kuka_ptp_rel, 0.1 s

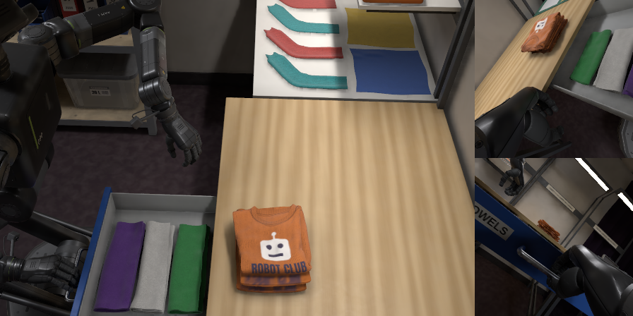R joints -16 62 -83 120 -96 -89 122, 155 -246 719, 70 -1 -72, 72 3 70, 0, tips 15 39 123, 21 48 123, 4 46 122, -12 49 121, -29 53 110. L joints 94 43 -107 123 55 -59 59, 406 92 837, -12 7 -99, -84 52 14, 29, tips 15 -25 124, 21 -69 125, 4 -69 125, -13 -70 122, -28 -72 109. Torso joints 249. Base. Camera 624 -980 2009, -3 68 -74, 100 4 0

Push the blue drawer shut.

R: PTP_REL {A1 0.61, A2 0.07, A3 0.52, A4 0.22, A5 0.79, A6 0.78, A7 -0.12}
L: GRIP(29.8)
